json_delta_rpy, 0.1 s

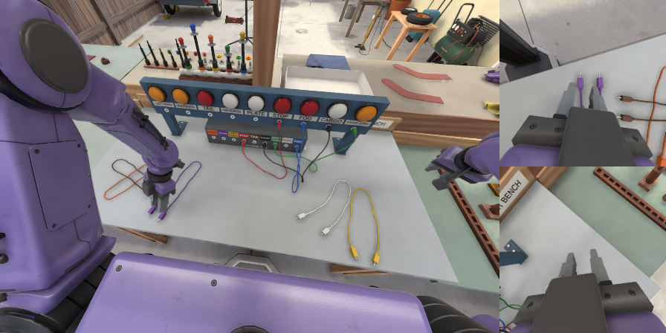R 471 -544 183, 39 -32 -86, -64 -77 0, 29. L 292 348 70, -44 25 -87, 49 87 0, 30. Base. Head 7 56. Camera 121 8 624, 55 7 -83, 12 -99 0

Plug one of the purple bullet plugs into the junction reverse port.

{"left": {"position": {"x": -0.3, "y": -0.1, "z": -0.5}, "rotation": {"roll": 0.1, "pitch": 0.0, "yaw": 0.2}}}
